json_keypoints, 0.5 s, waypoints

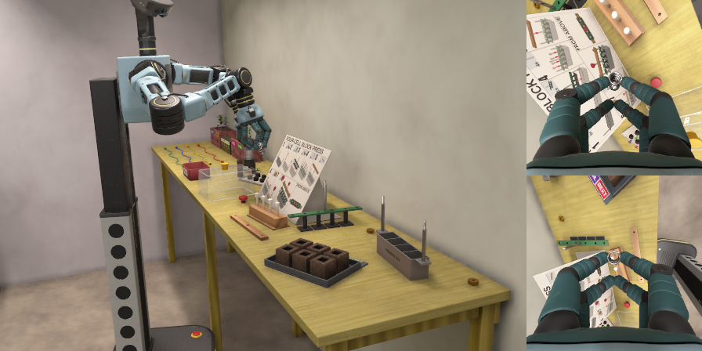R 421 -291 319, 26 -5 -96, -96 -11 -26, 11, tips 19 -14 131, 19 14 131, -19 6 128, -19 -6 128. L 426 32 262, 31 -18 -93, -88 32 -36, 13, tips 18 15 131, 19 -13 130, -19 -8 129, -19 8 129. Base. Camera 298 -1928 622, 8 97 -24, 100 -9 -4
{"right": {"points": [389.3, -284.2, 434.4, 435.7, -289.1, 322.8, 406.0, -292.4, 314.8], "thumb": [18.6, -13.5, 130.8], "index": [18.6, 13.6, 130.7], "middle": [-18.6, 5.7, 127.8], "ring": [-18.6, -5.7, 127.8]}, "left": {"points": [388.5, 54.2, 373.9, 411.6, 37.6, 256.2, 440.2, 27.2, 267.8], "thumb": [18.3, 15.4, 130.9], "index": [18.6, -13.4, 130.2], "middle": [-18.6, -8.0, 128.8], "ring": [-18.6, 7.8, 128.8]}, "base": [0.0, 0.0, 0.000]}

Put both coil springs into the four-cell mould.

{"right": {"points": [390.9, -286.6, 433.4, 431.9, -291.9, 320.3, 412.7, -294.0, 315.2], "thumb": [18.6, -0.7, 125.8], "index": [18.6, -6.6, 121.6], "middle": [-18.6, -5.0, 122.4], "ring": [-18.6, 5.0, 122.4]}, "left": {"points": [390.1, 51.9, 373.5, 418.4, 33.5, 257.9, 436.0, 27.1, 265.0], "thumb": [18.3, 11.3, 130.0], "index": [18.6, -6.3, 128.3], "middle": [-18.6, -8.2, 128.9], "ring": [-18.6, 7.9, 128.9]}, "base": [82.7, -128.2, -0.002]}
